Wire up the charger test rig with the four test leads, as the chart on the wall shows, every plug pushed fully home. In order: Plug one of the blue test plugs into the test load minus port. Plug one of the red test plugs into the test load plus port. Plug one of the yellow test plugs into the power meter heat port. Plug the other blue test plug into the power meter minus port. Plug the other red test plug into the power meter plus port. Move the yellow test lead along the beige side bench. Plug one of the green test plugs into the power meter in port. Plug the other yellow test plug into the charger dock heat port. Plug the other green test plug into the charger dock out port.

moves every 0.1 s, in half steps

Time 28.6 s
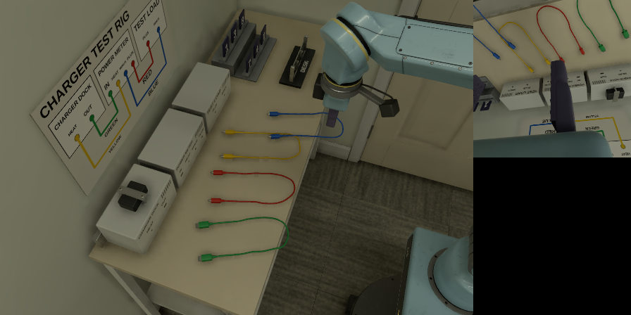C556 R539654373500600500465500406072e609600332

hold
R499514501501496507500
R497536506504492518500
R499550510507488524500
R497556511509486528500
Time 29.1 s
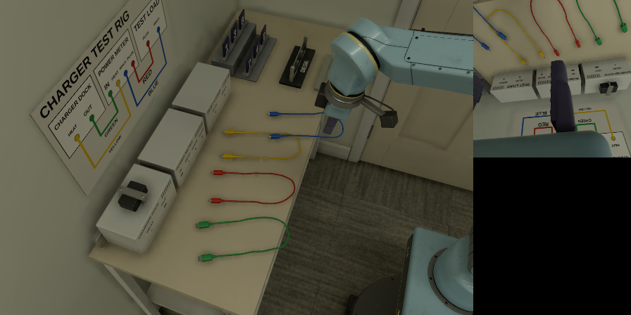C556 R538662374486599503472499404072e613599331

R496556510507488530500
R499554510507488530500
R499556510509486528500
R497554509509486528500
R499536507506492520500
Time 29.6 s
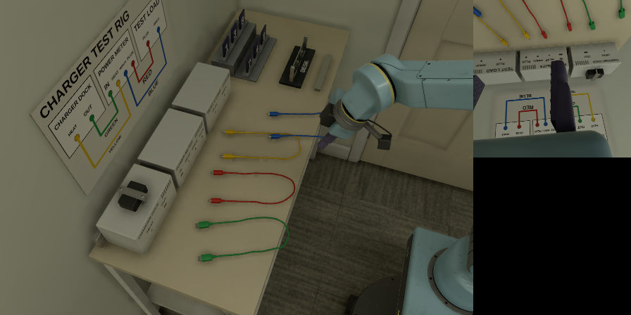C556 R537676376462592506484499401072e618599329

R501514504503498508500
hold
hold
R497516528501498501460
R495534557500496503460
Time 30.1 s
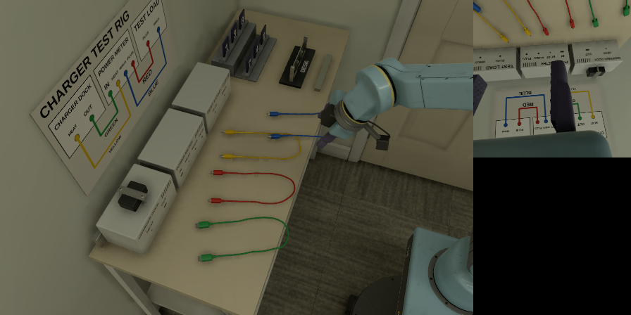C556 R537680381458591506486500401064e617599330

R494546578499496501460
R495548585500496503464
R497550589500496503500
R497550589501496501500
R495550588501496501500
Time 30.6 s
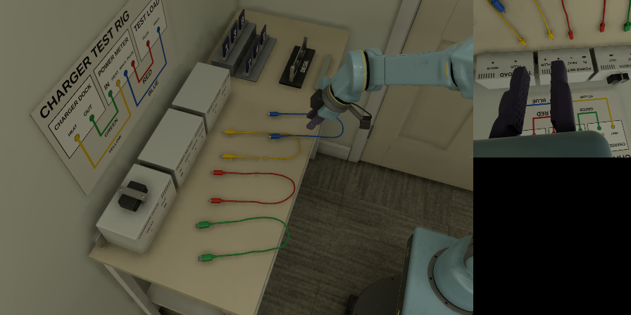C556 R536692402457590504489500401022e600604345

R492552588500496503500
R492552588500496503500
R492554588501496501500
R492554585501496501500
R488558586500496503500
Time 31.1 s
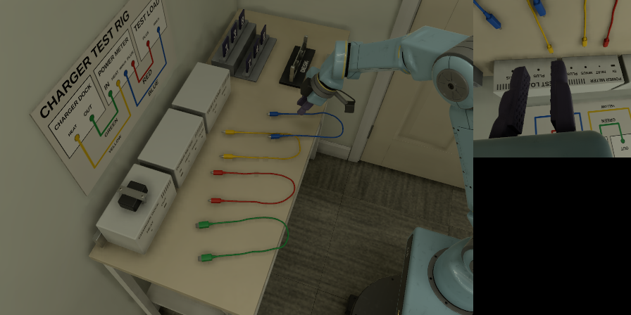C556 R533709429455589502494500400022e589615367

R485558584500494503500
R482562581
R480566575501496501500
R474568570501496504500
R471564553500496503500
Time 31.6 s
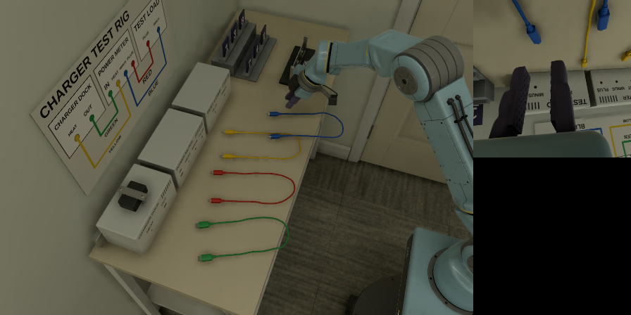C556 R527726449453588500499500400022e582634388

R471552533e473554533
R480528514501500501500e482528513
R493510504501500501500
hold
hold
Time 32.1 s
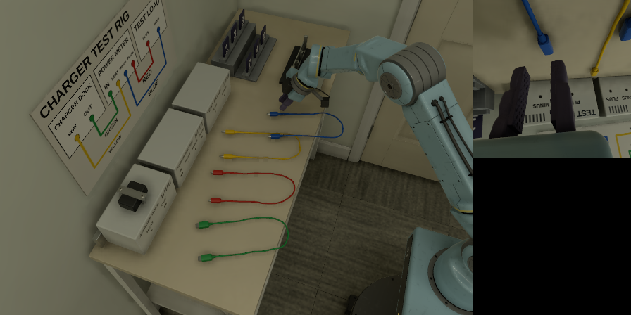C556 R524732452453588500500500400022e578641392

R490516499
R480532497500498500500
R476538499
R480532500
R487524502
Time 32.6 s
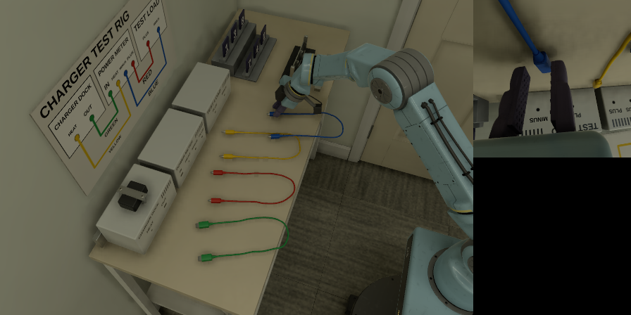C556 R519740452453588500501500400022e575647394

R494516503
R497508503
hold
hold
R500500500501500499478
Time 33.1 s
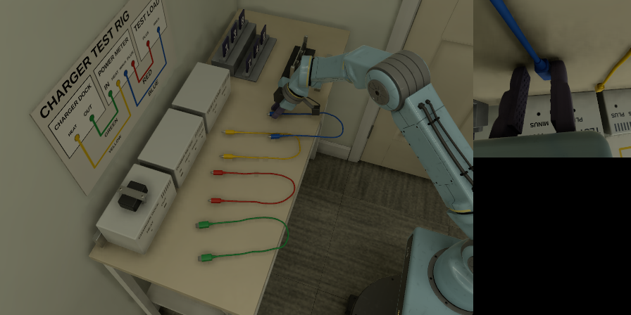C556 R518741453453588500501500400022e574648395

hold
hold
hold
hold
hold
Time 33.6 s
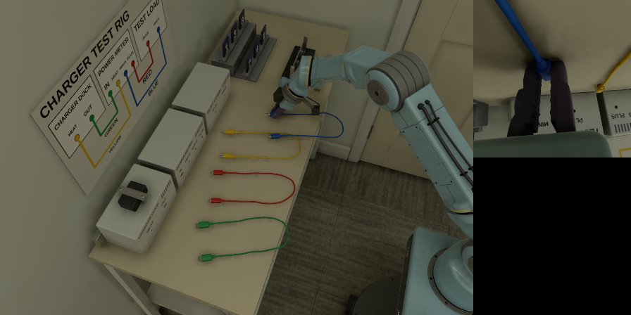C556 R518741453453588500501501400010e574648395

hold
hold
R508486500
R510472501500502500500
R482460510506510500500
R444462518511520497500
